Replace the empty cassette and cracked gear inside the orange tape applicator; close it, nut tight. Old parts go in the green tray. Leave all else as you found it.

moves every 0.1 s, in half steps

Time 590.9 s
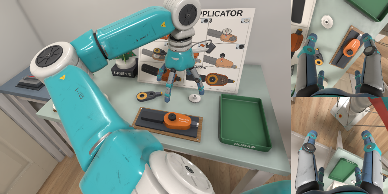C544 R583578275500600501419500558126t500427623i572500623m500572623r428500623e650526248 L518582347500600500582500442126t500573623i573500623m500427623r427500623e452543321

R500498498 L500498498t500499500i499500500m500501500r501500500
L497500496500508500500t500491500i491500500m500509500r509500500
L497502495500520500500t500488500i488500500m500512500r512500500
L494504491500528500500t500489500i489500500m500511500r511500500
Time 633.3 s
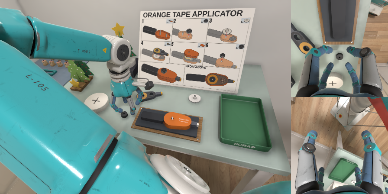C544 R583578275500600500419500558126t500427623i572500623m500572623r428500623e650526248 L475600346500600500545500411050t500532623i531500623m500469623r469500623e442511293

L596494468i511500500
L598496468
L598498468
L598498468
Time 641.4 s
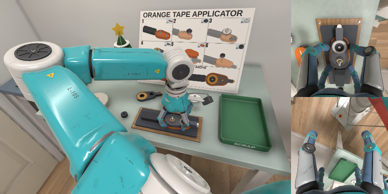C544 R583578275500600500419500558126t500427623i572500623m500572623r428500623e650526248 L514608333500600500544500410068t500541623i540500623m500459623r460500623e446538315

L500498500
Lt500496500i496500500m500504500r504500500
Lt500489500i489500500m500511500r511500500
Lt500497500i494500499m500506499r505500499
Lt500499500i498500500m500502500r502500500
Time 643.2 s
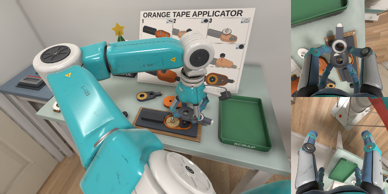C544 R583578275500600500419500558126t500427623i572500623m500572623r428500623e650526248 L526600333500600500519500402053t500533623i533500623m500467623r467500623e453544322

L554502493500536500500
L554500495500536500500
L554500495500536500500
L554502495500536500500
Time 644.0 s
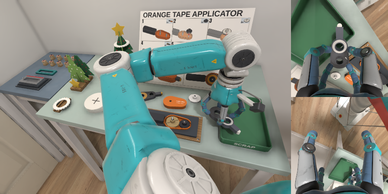C544 R583578275500600500419500558126t500427623i572500623m500572623r428500623e650526248 L548601331500600500468500405053t500533623i533500623m500467623r467500623e476557334

L554500495500534500500
L552502494500536500500
L552502494500536500500
L552500496500534500500
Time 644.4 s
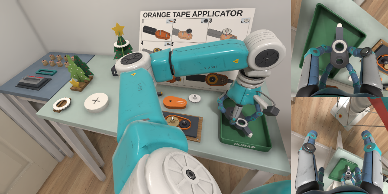C544 R583578275500600500419500558126t500427623i572500623m500572623r428500623e650526248 L561602330500600500441500419053t500533623i533500623m500467623r467500623e488560337

L544500495500528500500
L534500495500524500500
L518498496502514498500
hold
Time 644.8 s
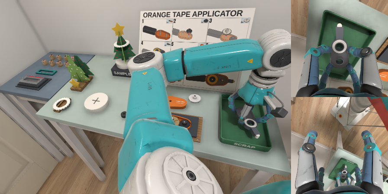C544 R583578275500600500419500558126t500427623i572500623m500572623r428500623e650526248 L567602329500600500430500428053t500533623i533500623m500467623r467500623e496561338

hold
hold
hold
L500508500
L500518500
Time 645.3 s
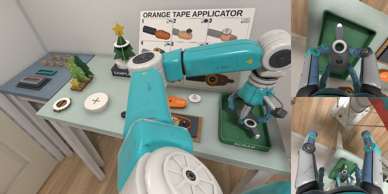C544 R583578275500600500419500558126t500427623i572500623m500572623r428500623e650526248 L567603329501600500431501428053t500533623i533500623m500467623r467500623e496562338

L500528498
L500532498
L498526498
L498516498t500492498i488499497m500512497r512499497
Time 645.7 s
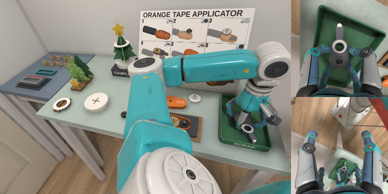C544 R583578275500600500419500558126t500427623i572500623m500572623r428500623e650526248 L567610329500600500431500428053t500533623i533500623m500467623r467500623e495565337

L500506498500500500500t500497499i496500499m500504499r504500499
Lt500501500i501500500m500499500r499500500
Lt500502500i502500500m500498500r498500500
Lt500503500i503500500m500497500r497500500
hold
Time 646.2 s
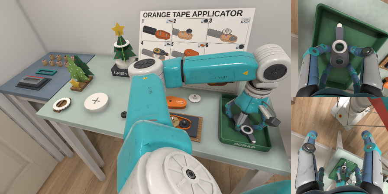C544 R583578275500600500419500558126t500427623i572500623m500572623r428500623e650526248 L567611329500600500431500428060t500537623i536500623m500464623r463500623e495565337

hold
Lt500501500i502500500
L498494498m500499500
L498482498r499500500
L498466500
L494450499500496500500
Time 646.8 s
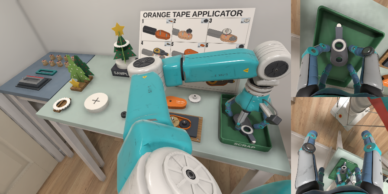C544 R583578275500600500419500558126t500427623i572500623m500572623r428500623e650526248 L567608329500600500431500428062t500538623i538500623m500463623r462500623e495564338

L484444499500488500500t500496500i496500500m500504500r504500500e491462504
L464460501500478500500t500488500i488500500m500511500r511500500e469464500
L448480504500468500500m500511500r511500500
L442494504500464500500t500488500i488500500m500511500r511500500
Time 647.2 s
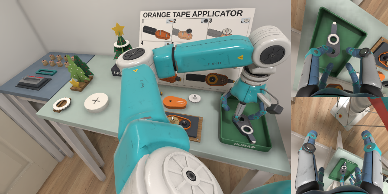C544 R583578275500600500419500558126t500427623i572500623m500572623r428500623e650526248 L561600330500600500440500420048t500530623i532500623m500468623r468500623e488557338

L442496504500464500500t500499500i498500500m500501500r502500500
L442496504500464500500t500495499i493500498m500507498r507500498
L442496504500464500500t500496500i495500500m500504500r504500500
L442498504500462500500i496500500
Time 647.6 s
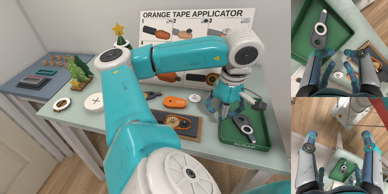C544 R583578275500600500419500558126t500427623i572500623m500572623r428500623e650526248 L548600331500600500467500406032t500522623i522500622m500477622r477500622e475555334

L442496504500462500500i498500501m500502501r503500501
L442496504500464500500t500497499i496500499m500504499r504500499
L442496504500464500500t500493497i489500496m500510496r510500496
L442498504498464500500t500501500i500500501m500501500r501500500
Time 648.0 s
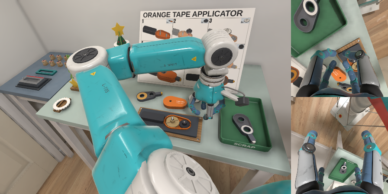C544 R583578275500600500419500558126t500427623i572500623m500572623r428500623e650526248 L535599332500600500494500400022t500517622i517500622m500482622r482500622e462549329

L442498504500464500500i503500501
L442496504500464500500t500504502i505500502r496500502
L442496504500464500500m500498501
L442496504500464500500
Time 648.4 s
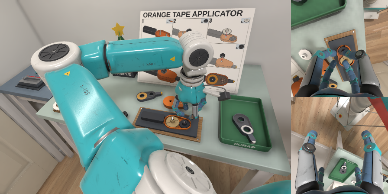C544 R583578275500600500419500558126t500427623i572500623m500572623r428500623e650526248 L524599333500600500518500402026t500520623i519500623m500481622r481500623e451541320

L442498504500464500500
L449496502500470500500
L464496501500478500500
L480498502500488500500
